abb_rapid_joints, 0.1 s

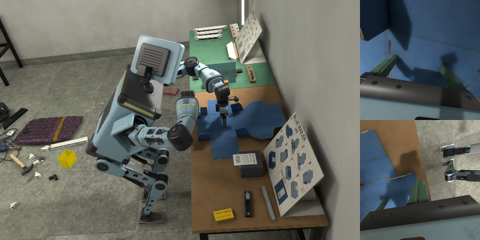R joints 150 38 -92 126 -68 89 -2, 392 -125 115, 0 0 -100, -100 1 0, 0. L joints 138 13 -103 78 102 -81 63, 584 37 15, 0 0 -100, 0 -100 0, 110. Torso joints 233. Base. Camera 488 -1554 1326, -9 78 -63, 99 1 -12
T_ROB_R: MoveAbsJ [150.2,37.7,-92.2,126.0,-68.4,88.7,-1.5], vmax, fine, tool0;
T_ROB_R: g_MoveTo 0.0;
T_ROB_L: MoveAbsJ [137.7,12.6,-103.4,77.9,102.2,-81.3,63.1], vmax, fine, tool0;
T_ROB_L: g_MoveTo 110.0;
Set_torso [232.7];
Set_base [0.0,0.0,0.0];

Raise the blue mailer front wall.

T_ROB_R: MoveAbsJ [149.3,37.9,-92.9,126.2,-69.7,88.2,-1.6], vmax, fine, tool0;
T_ROB_R: g_MoveTo 5.0;
T_ROB_L: MoveAbsJ [136.5,12.6,-103.9,77.8,101.6,-80.1,63.0], vmax, fine, tool0;
Set_base [0.1,0.0,0.0];
